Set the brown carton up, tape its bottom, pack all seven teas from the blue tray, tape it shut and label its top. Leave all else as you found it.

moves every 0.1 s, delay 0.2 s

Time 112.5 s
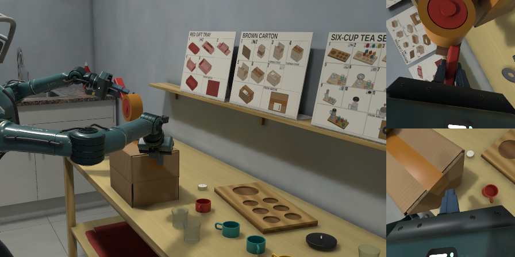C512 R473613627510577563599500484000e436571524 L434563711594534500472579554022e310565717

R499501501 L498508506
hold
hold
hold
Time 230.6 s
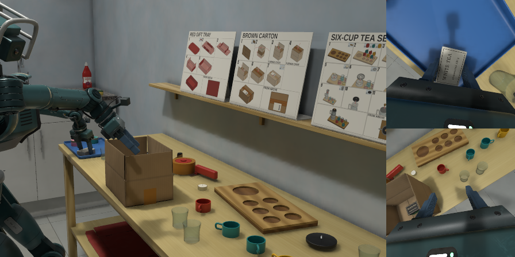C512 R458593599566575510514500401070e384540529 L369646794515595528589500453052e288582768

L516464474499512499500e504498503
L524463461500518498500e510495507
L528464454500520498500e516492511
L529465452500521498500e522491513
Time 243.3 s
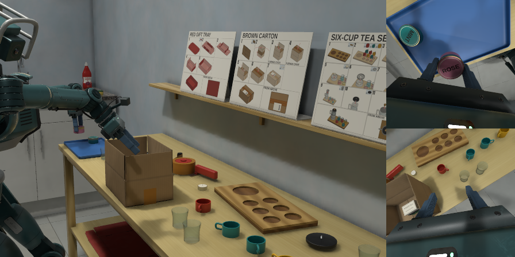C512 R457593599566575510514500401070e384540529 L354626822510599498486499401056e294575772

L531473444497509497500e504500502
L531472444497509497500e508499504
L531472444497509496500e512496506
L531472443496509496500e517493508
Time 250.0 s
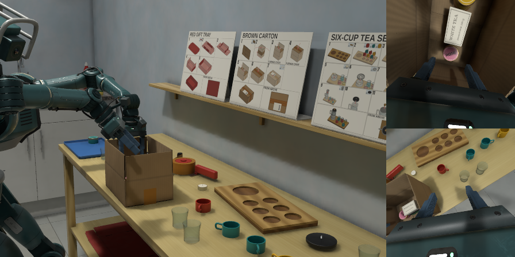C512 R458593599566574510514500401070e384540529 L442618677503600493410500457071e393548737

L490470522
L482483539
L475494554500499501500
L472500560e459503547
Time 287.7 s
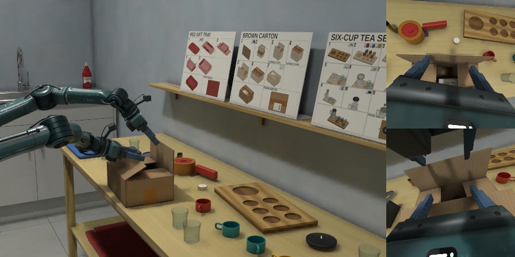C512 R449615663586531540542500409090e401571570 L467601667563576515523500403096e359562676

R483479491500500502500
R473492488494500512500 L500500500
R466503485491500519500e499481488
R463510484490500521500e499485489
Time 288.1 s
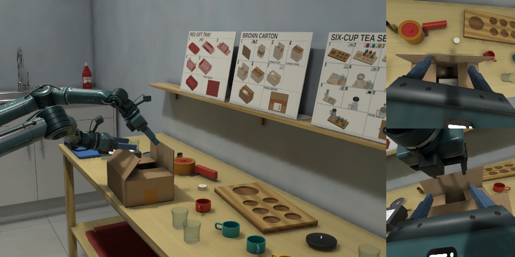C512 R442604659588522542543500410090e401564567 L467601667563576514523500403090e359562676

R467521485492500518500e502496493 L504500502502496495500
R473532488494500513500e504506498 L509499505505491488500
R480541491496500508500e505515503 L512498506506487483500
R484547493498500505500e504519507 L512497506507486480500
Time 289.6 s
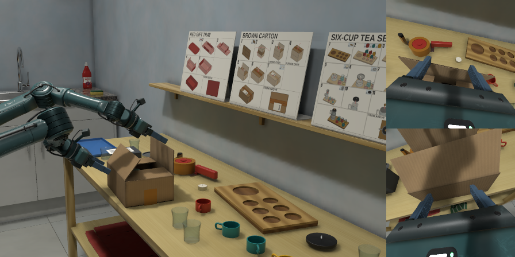C512 R420626649574557535543500410090e403565564 L472600670576555535542500409090e359560673

R512520506499502500500 L522512506500501500500
R515523507 L521518506500502500500
R513518506 L511517504500501501500
R506510503 L494516497496500509500
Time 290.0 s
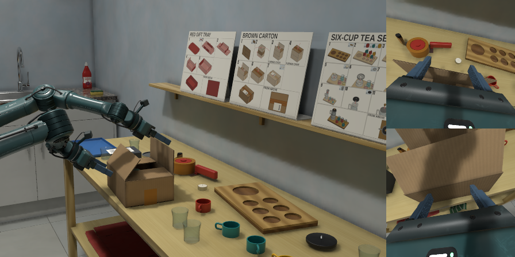C512 R423630651575557534541499409090e403568566 L477603671576555535542500409090e363564671

R502503501 L480520491492500519500
L474527489490500524500
L474534489490500524500
L477540490492500522500
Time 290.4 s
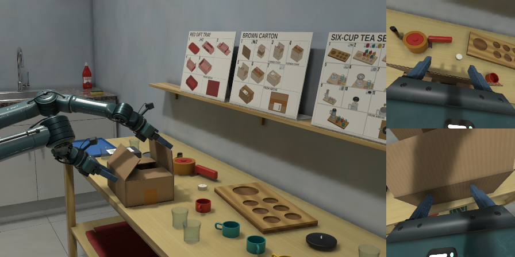C512 R426634652575557534541500409090e403572567 L476607670569565531541499409089e365567669

L482545492493500520500
L490549496494500518500
L493556497494500519500
L494526497497500511500
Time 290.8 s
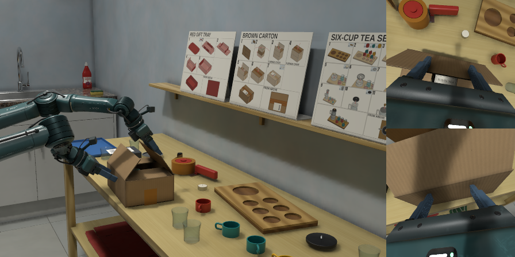C512 R426634652575557534541500409090e403572567 L466613666550584520541498409089e366569668

L495513497
hold
hold
L499494499503501497500
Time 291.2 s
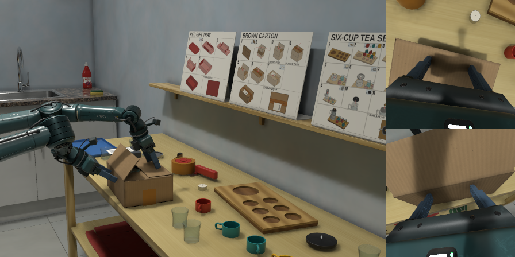C512 R425634652574558534542500409090e403572567 L465625666537592515542499409089e370577662

R503499500 L502479501506501491500
R500492500 L504468502506501490500
R497485498 L504467502505501492500
R493477495 L501466502503500495500
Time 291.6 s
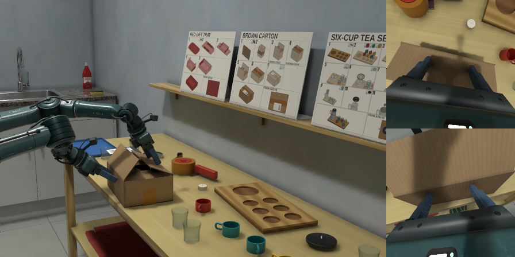C512 R426634652575558534541499409090e403572567 L466619666545587520541499409090e368573666

R491472491 L494467502501500497497
R495469480500500501500e502476480 L480469509501500497500
R500468469e504473468 L466473518502500496497
R504468461500501501500 L457477524503500494500e455472543
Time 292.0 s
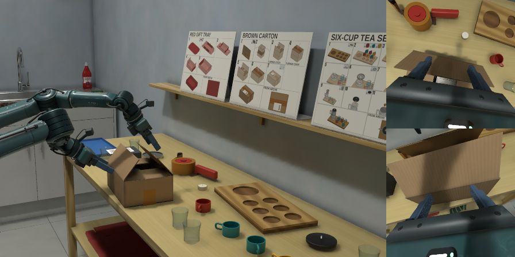C512 R423624649575557534541500409090e403566564 L465605667551583523541500409087e364565669

R506472457 L455482526503499494497
R510478454499501502500 L454487531501496497500
R514485451498501504500 L455493537500492499497
R516491450498501504500e502495445 L458499542499489501500
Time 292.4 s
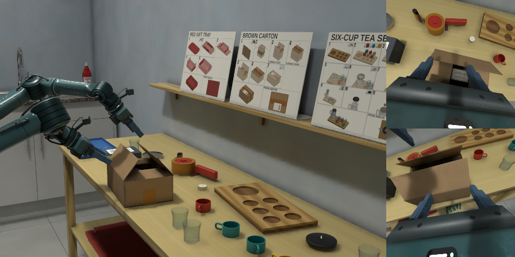C512 R425611632574558533541500409090e406556547 L446596677557577527542500409080e346554686

R517495449499501504500e498497445 L459502545499487502497
R518497448498502505500 L458503545498487502500
R519497448498502505500 L458504545498486502497
R518496449498502504500 L459504545499486503500e468506515
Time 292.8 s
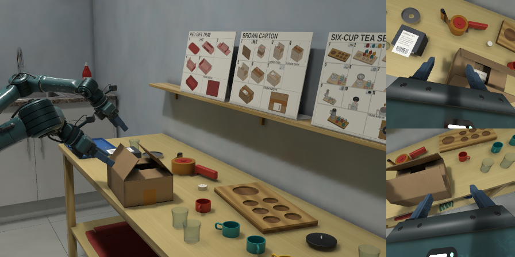C512 R432607610571563531540500408090e407553524 L428595695552578535556499417074e329553697

R518496448498502504500 L458503544499486503497e468506513
R518496448498502505500 L457503543498485502500e468509512
R518496448498501505500 L456504543498484502497e471517513
R518496448498501505500 L456504541498482502500e473519512
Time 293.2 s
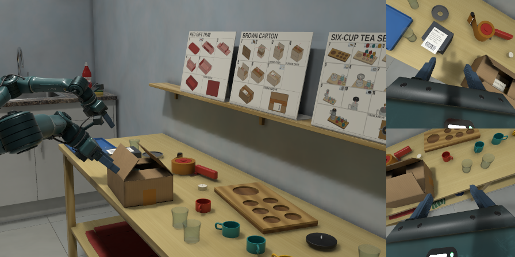C512 R441605587567569527537500407090e403557500 L410596715542581542572499431068e315556705

R517496452498502504500 L455505538497480502497
R512498467 L455505535497479501500
R506499484499501501500 L457506532498479501497
R502499495 L458507529498478501500
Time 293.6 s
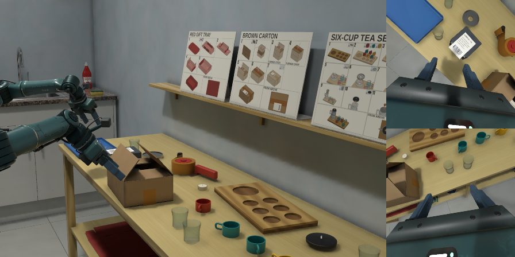C512 R449603565563574524535500406090e393565480 L388598734526584549590498456062e300565710

L458507527497477501497
L457506525497476500500
L457507524497475500500
L456508523497474501500
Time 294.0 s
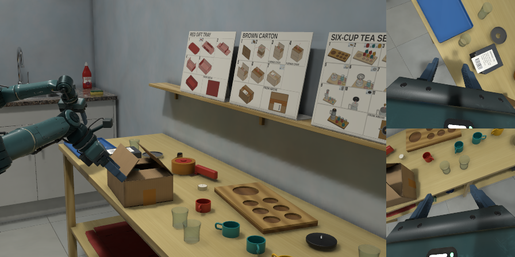C512 R449603564563574523535500406090e392565479 L372601745510586550599497485056e294569711

L455508522497473501500e487508500
L455508521497473500500e488508500
L455507521497472500500e489509500
L455508521497472500500
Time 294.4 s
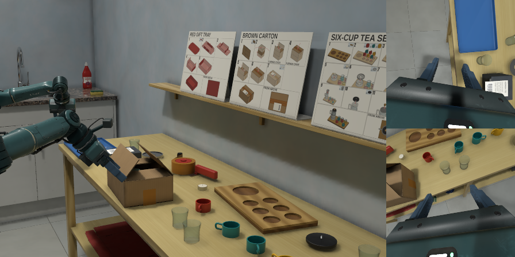C512 R449603564563574523535500406090e392565479 L353604754491588546597498524056e287574712

L459508519497475500500
L475505511498485501500
L491501504499494501500
L500499500
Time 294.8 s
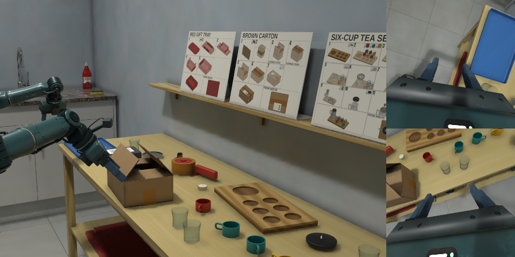C512 R449603564563574523535500406090e392565479 L334608763476591535581499558056e283578712

hold
hold
hold
B502500497
L500500500 B506501489
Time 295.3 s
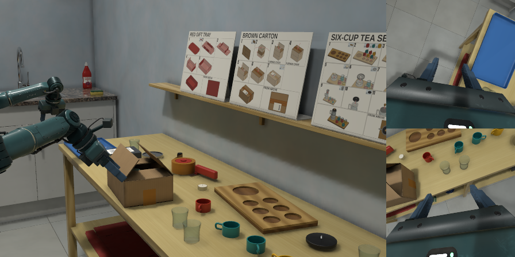C512 R449603564563574523535500406090e392565479 L334608763474591534580500560056e283578712

B513502478
B520503465
B526503454
B532503445
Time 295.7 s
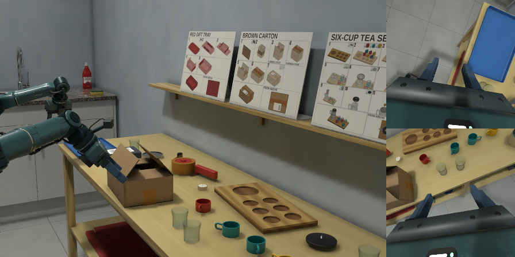C512 R451603560564574520531500405090e391565478 L345608764476591535583500557056e290578714

B536503437
B540503430
B542503426
B544503423
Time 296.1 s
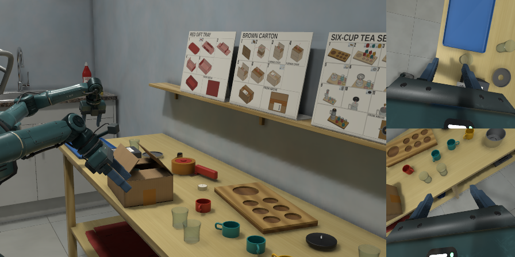C512 R459603541567574509514500401090e386565471 L390608760482591538591500541056e324578720

B545503422
B545503422
B543503425
B539503431
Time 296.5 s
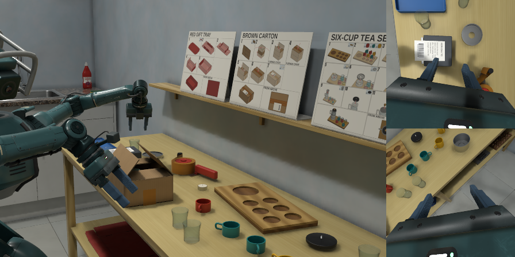C512 R464603513567574493490500400090e377565462 L447608743492591541598500519056e373578719

B536503437
B531503445
B525503455
B519502465
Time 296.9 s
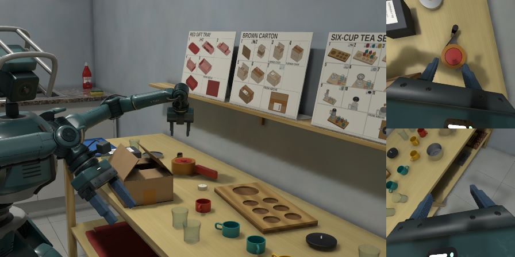C512 R463603489564574480470500404090e367565457 L493608717500591542600500499056e417578709

B513501476
B506501489
hold
hold
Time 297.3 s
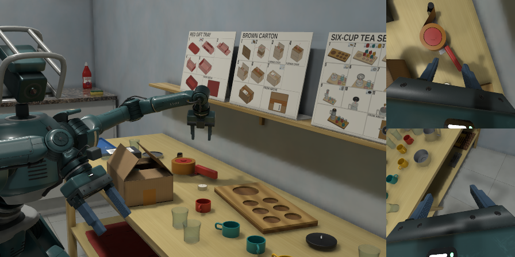C512 R461603478562574474462500408090e361565454 L512608702504591542599500490056e439578700

hold
hold
hold
L500510497503489501500
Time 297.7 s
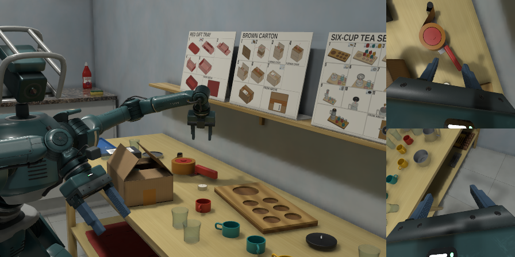C512 R461603478562574474462500408090e361565455 L512608702504591542599500490056e440578699

L500519494505478501500
L500523492506474501500
L500523492506474501500
L500523492507474501500
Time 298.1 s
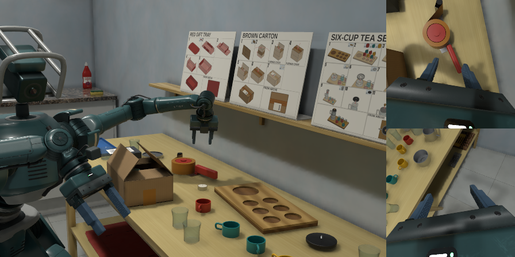C512 R461603478562574474461500408090e361565455 L512613701494589546599501510056e443576697

L500523491507475501500
L500523491506475501500
L500521491505476501500
L500513494503485501500
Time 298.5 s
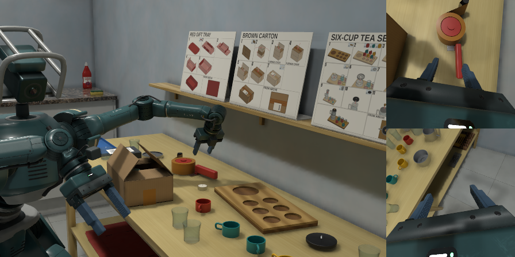C512 R461603478562574474461500408090e361565455 L512623697474584548588501547056e452574689

L500505498501495500500
L500500500
hold
L501501502
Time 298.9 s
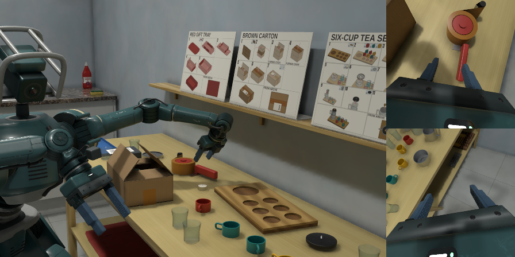C512 R461603478562574474462500408090e361565455 L512628695464582545578500563056e458576683

L506510512
L511521523
L512527527
L508528526
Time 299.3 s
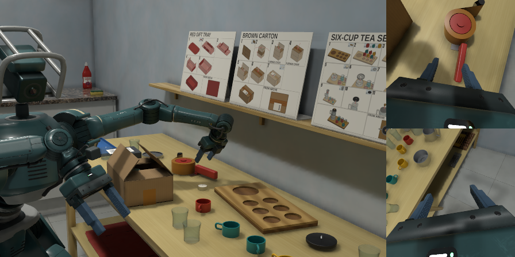C512 R461603478562574474462500408090e361565455 L514631698464582545578500562056e459576682

L499530522
L491531519
L489526515
L492518510
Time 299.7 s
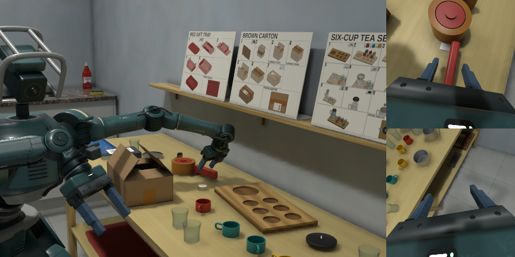C512 R461603478562574474462500408090e361565455 L516644709464582545578500562056e462583679

L496509506
L499503502
hold
L500500500500500500460
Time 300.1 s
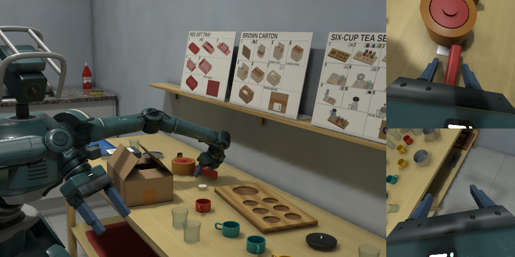C512 R461603478562574474462500408090e361565455 L513651713464582545578500562056e460586682

L500500500500500500460
L500500500500500500460
L500500500500500500460
L500500500500500500465
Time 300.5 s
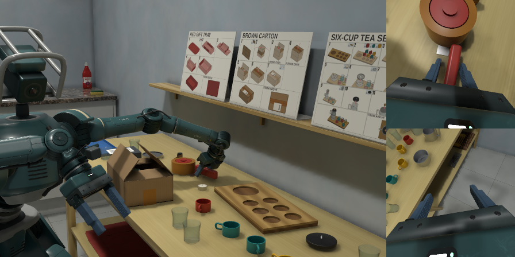C512 R461603478562574474461500408090e361565455 L513651713464582545578500562035e460586682

hold
hold
hold
hold
hold
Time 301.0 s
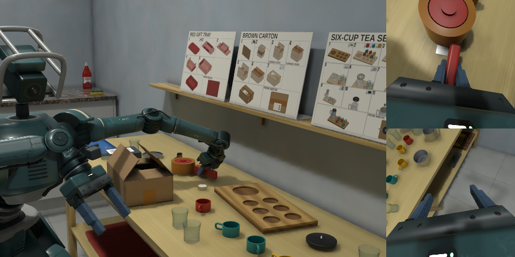C512 R461603478562574474462500408090e361565455 L513651713465582545578500562022e460586682

L496478492500504501500
L492459483500509501500
L489457472500516501500
L489471463500523502500
L492478459502532504500
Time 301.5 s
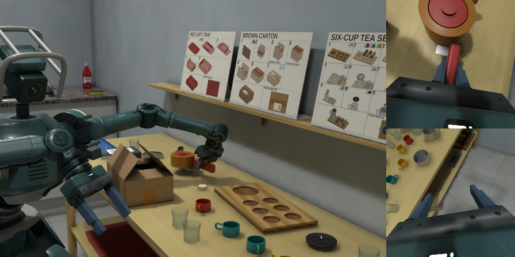C512 R461603478562574474462500408090e361565455 L511640708469582548584500555022e455582687

R500499500 L496480461503538507500
R500497500 L499484470504534507500
R500496500 L501488480504526506500
R500496500 L503490486504522506500
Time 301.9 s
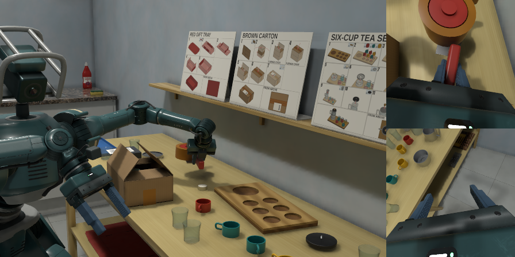C512 R461603478562574474461500408090e361565455 L508631691492580560600504508022e447580695

R500496499 L504490487504523506500
R500496499 L504489486505524506500
R499496500 L505489486506526507500
R499496500 L506489485506527507500
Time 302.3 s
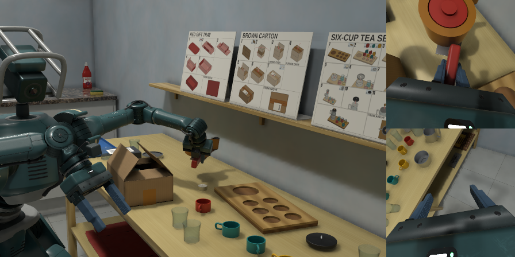C512 R461601478562574474462500408090e361565455 L509627685508577564595512473022e445580696

R500495500 L506489485506528507500e494498504
R500495500 L506488485506528507500e494502505
R500496500 L506488485506528507500
R500496500 L506489486506528507500
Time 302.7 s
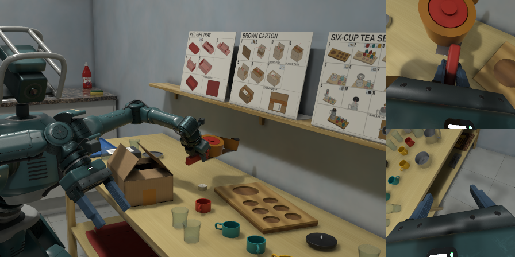C512 R461599478562574474461500408090e361564455 L512622679528573562574525438022e443580697

R500496500 L507489486505527506500
R500495500 L507488486505526505500
R499496500 L507488486505526505500
R499496499 L508488486505525504500
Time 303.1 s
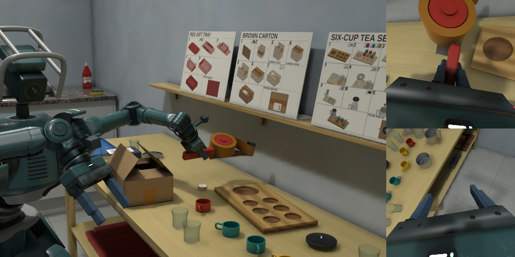C512 R461597478562574474462500408090e361563455 L515617672546573550535537414022e440583700

R500496499 L508488487505525503500
R500497500 L511485486505529502500
L514482485506532502500
L517479484506533501500
